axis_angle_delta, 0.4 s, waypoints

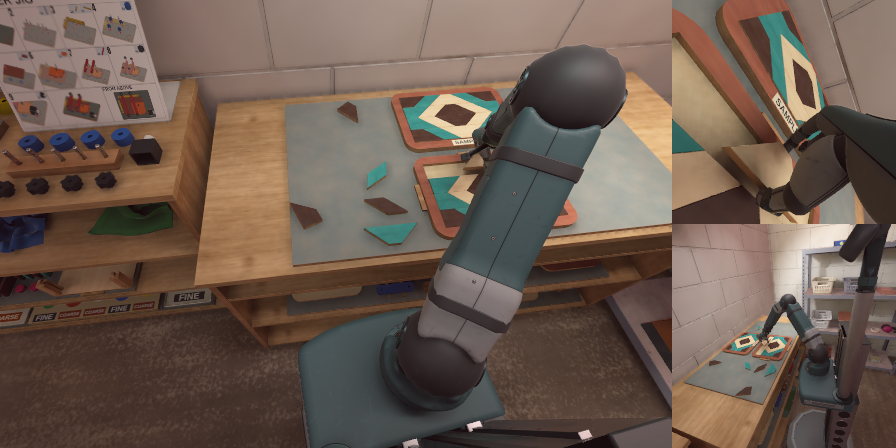R 539 -395 59, -12 -36 -93, 98 -18 -6, 33, tips 15 14 124, 15 80 125, 6 45 63. Base. Head -13 57. Camera 8 157 712, 53 -12 -84, -22 -98 0

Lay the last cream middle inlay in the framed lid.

position: -0.1 0.0 -0.6; rotation: -0.90 -0.25 -0.35 0.3; gripper: 1.7; thumb: 0.1 1.0 -0.1; index: 0.1 -1.0 -0.1; middle: 0.0 0.0 0.0
base: 0.0 0.0 0.0
